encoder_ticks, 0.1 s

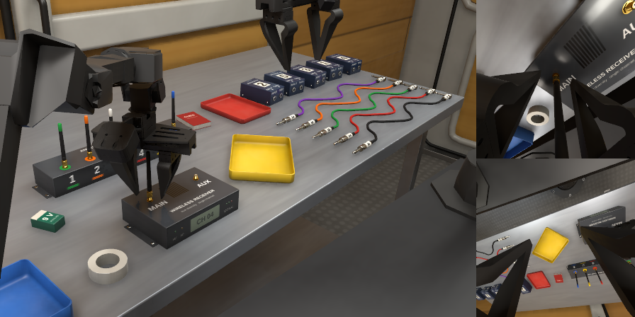R joints 59 19 53 0 114 60, 276 -111 1119, -5 -7 -100, 2 100 -7, 66. L joints 48 34 68 2 79 171, 390 87 910, -4 -1 -100, -84 -55 4, 40. Camera -161 445 1305, 63 -63 -46, -69 -72 5
2717,2259,2647,2052,3340,2733,66,2599,2433,2824,2071,2950,3995,40

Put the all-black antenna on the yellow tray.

2738,2282,2640,2026,3310,2743,66,2599,2403,2841,2071,2962,3989,66
